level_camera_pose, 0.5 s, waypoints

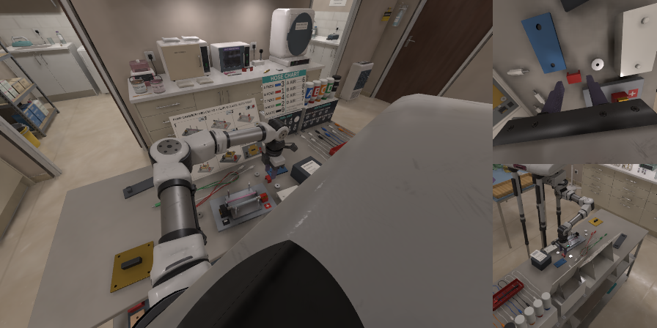R 108 543 508, -1 100 0, 39 0 -92, 43. Base. Camera 601, 0 69 72, 100 0 0
R527636377499600500539500408043 B500500500

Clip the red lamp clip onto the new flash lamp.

R526645377499600500538500407043
